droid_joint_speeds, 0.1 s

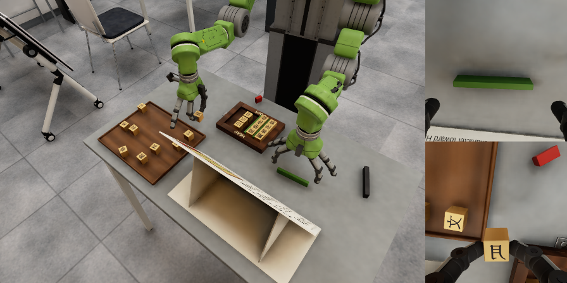R joints -2 -31 73 67 126 139 -53, 439 -188 85, 1 -1 -100, -100 -2 -1, 126, tips 18 -99 131, 18 104 128, -18 19 147, -18 -19 147. L joints 1 -3 28 92 110 160 16, 461 206 63, 0 0 -100, 4 100 0, 126, tips 18 99 131, 18 -103 128, -18 -67 147, -18 67 147. Torso joints 770. Base. Camera 986 283 782, -51 -38 -77, -53 85 -6

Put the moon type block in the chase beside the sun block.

[-0.43, -0.58, 0.21, 0.33, 0.10, -0.14, -0.83, 0.00, 0.000, 0.000, 0.000, 0.000, 0.000, 0.000, 0.000, 0.000, 0.000, 0.000, 0.000, 0.000, 0.00, 0.01, 0.00, 0.00, 0.00, 0.00, 0.00, 0.00, 0.000, 0.000, 0.000, 0.000, 0.000, 0.000, 0.000, 0.000, 0.000, 0.000, 0.000, 0.000, 0.000, 0.000, 0.000, 0.00]
